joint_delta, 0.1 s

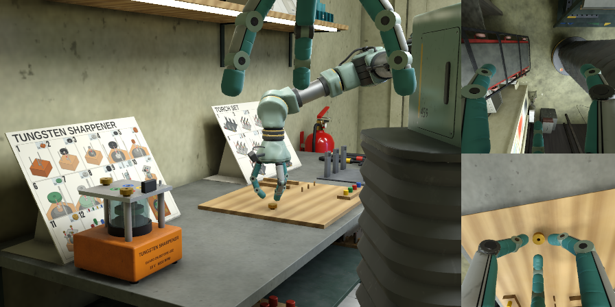R joints 78 91 -100 98 -116 80 -126, 321 -579 56, 0 0 -100, 35 -94 0, 37, tips 0 -27 146, 23 14 146, -23 13 146. L joints -11 125 28 116 -86 105 -86, 346 357 387, 0 0 -100, 0 -100 0, 142, tips 0 82 147, 71 -41 147, -71 -41 147. Torso joints 443. Base. Camera 411 849 397, 2 -99 -16, -100 -2 0

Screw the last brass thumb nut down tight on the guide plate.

R474484481484516442523499t500500500i499499500m500500500 L501500500500500500500500 B500500500
